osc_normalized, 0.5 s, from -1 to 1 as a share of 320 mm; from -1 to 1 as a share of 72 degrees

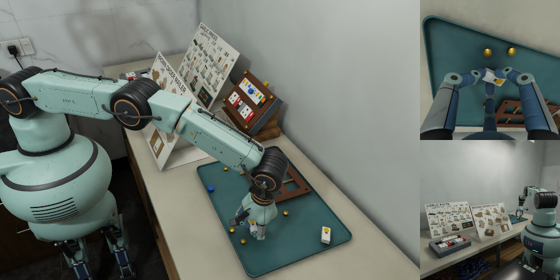R -443 -534 44, 9 1 -100, 98 -19 9, 21, tips 0 -17 146, 16 9 146, -17 10 146. Base. Camera -886 -252 792, 73 -25 -64, -32 -95 0

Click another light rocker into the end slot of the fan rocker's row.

[0.199, 0.163, 0.205, -0.003, 0.001, -0.058, 0.92, 0.000, 0.006, -0.005, -0.007, -0.003, -0.004, 0.009, 0.000, -0.005, 0.000, 0.000, 0.000]
